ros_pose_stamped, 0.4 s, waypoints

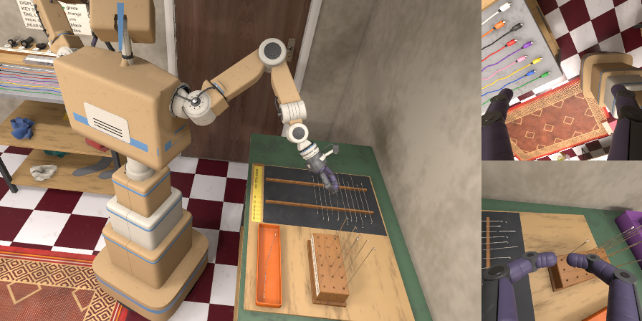R 97 -779 239, -15 -80 -58, -93 -8 36, 11, tips 0 -14 130, 0 13 130. L 349 468 245, 0 0 -100, -1 -100 0, 126, tips 0 75 146, 0 -74 147. Base. Camera -744 -770 1030, 68 28 -68, 46 -88 9
right_pose: {position: {x: 0.0967, y: -0.7793, z: 0.2394}, orientation: {x: 0.706, y: -0.541, z: 0.205, w: 0.409}}
right_gripper: {position: 0.0106}
right_thumb: {thumb_x: 0.0000, thumb_y: -0.0139, thumb_z: 0.1297}
right_index: {index_x: 0.0000, index_y: 0.0133, index_z: 0.1304}
left_pose: {position: {x: 0.3492, y: 0.4681, z: 0.2449}, orientation: {x: -1.000, y: 0.004, z: 0.000, w: 0.000}}
left_gripper: {position: 0.1261}
left_thumb: {thumb_x: 0.0000, thumb_y: 0.0745, thumb_z: 0.1460}
left_index: {index_x: 0.0000, index_y: -0.0741, index_z: 0.1465}
base: {forward: 0.0000, left: 0.0000, turn_left: 0.000}

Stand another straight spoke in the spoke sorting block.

right_pose: {position: {x: 0.1688, y: -0.7504, z: 0.1892}, orientation: {x: 0.851, y: -0.390, z: 0.171, w: 0.309}}
right_gripper: {position: 0.0109}
right_thumb: {thumb_x: 0.0000, thumb_y: -0.0145, thumb_z: 0.1294}
right_index: {index_x: 0.0000, index_y: 0.0132, index_z: 0.1305}
left_pose: {position: {x: 0.3490, y: 0.4674, z: 0.2452}, orientation: {x: -1.000, y: 0.003, z: -0.001, w: 0.000}}
base: {forward: 0.0001, left: 0.0002, turn_left: 0.001}
